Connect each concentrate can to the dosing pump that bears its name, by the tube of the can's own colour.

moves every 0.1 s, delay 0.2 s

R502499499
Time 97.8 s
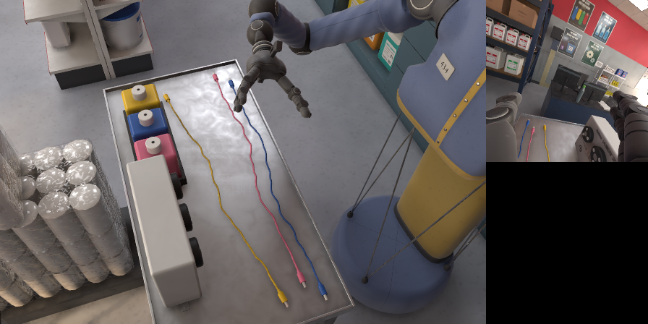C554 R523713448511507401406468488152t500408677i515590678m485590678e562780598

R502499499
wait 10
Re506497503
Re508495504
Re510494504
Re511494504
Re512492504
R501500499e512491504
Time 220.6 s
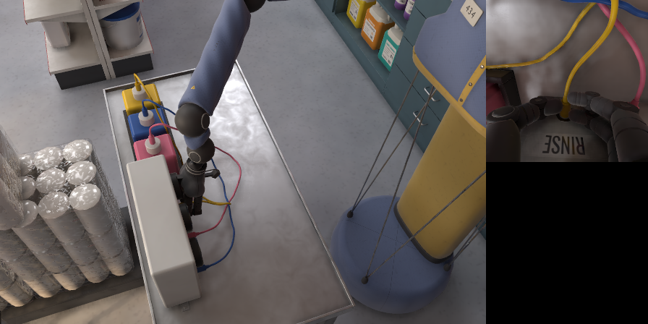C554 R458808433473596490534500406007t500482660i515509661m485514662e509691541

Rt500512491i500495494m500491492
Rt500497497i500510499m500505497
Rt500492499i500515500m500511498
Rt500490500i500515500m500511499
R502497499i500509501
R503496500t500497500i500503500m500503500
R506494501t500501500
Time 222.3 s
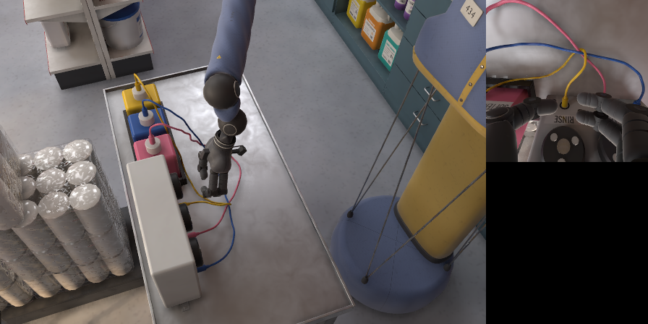C554 R477785439466593487533499406028t500474659i515525660m485525660e509682557

R518477504500501502500e493470502
R512486503500500501500e496479501
R506493501
hold
R502499500
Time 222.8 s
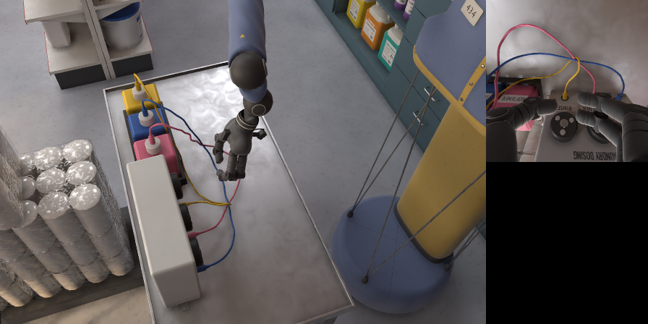C554 R488771443460591486532499405028t500474659i515525660m485525660e506669559

hold
hold
hold
R502498499
hold
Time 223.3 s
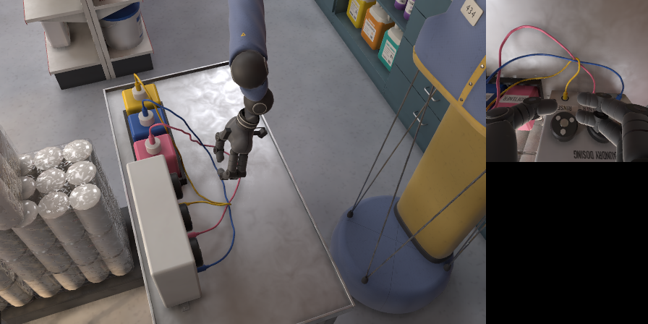C554 R488770443460591486533499405028t500474659i515525660m485525660e506668559

hold
hold
hold
hold
hold
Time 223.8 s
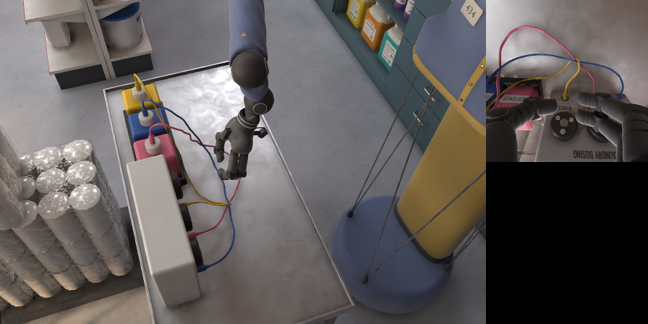C554 R488770443461591486533500405028t500474659i515525660m485525660e506668559

done
